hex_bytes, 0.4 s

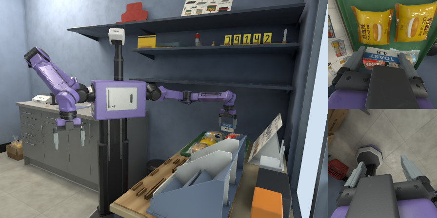R -410 328 865, 0 100 0, -88 0 -47, 94. L 463 352 1393, 6 99 8, -80 0 60, 89. Base. Camera 1359, 1 17 98, 100 -3 0

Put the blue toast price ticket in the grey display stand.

800800800800800800000C868E76FD82A826B4A262800800800
